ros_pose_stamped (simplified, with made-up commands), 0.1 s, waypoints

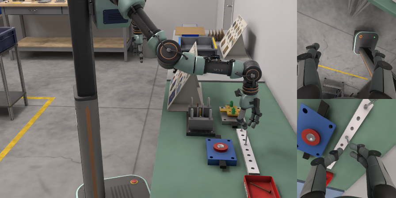R 504 -564 117, 7 3 -100, 96 27 8, 15, tips 0 -17 145, 12 15 147, -12 16 146. L 255 369 154, 0 0 -100, 0 -100 0, 126, tips 0 75 145, 12 -74 147, -12 -74 147. Base. Camera -177 -1666 783, 21 89 -40, 97 -24 -2
right_pose: {position: {x: 0.5037, y: -0.5639, z: 0.1170}, orientation: {x: 0.604, y: 0.796, z: 0.034, w: 0.021}}
right_gripper: {position: 0.0154}
right_thumb: {thumb_x: 0.0000, thumb_y: -0.0170, thumb_z: 0.1454}
right_index: {index_x: 0.0115, index_y: 0.0151, index_z: 0.1469}
right_middle: {middle_x: -0.0115, middle_y: 0.0159, middle_z: 0.1465}
left_pose: {position: {x: 0.2545, y: 0.3693, z: 0.1544}, orientation: {x: 1.000, y: 0.000, z: -0.001, w: 0.000}}
left_gripper: {position: 0.1261}
left_thumb: {thumb_x: 0.0000, thumb_y: 0.0751, thumb_z: 0.1454}
left_index: {index_x: 0.0115, index_y: -0.0741, index_z: 0.1465}
left_middle: {middle_x: -0.0115, middle_y: -0.0741, middle_z: 0.1465}
base: {forward: 0.0000, left: 0.0000, turn_left: 0.000}

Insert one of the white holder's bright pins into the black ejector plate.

right_pose: {position: {x: 0.5083, y: -0.5526, z: 0.1091}, orientation: {x: 0.605, y: 0.796, z: 0.040, w: 0.002}}
right_gripper: {position: 0.0151}
right_thumb: {thumb_x: 0.0000, thumb_y: -0.0166, thumb_z: 0.1453}
right_index: {index_x: 0.0115, index_y: 0.0151, index_z: 0.1470}
right_middle: {middle_x: -0.0115, middle_y: 0.0151, middle_z: 0.1467}
left_pose: {position: {x: 0.2541, y: 0.3695, z: 0.1546}, orientation: {x: 1.000, y: 0.000, z: -0.001, w: 0.001}}
base: {forward: 0.0005, left: 0.0003, turn_left: 0.001}
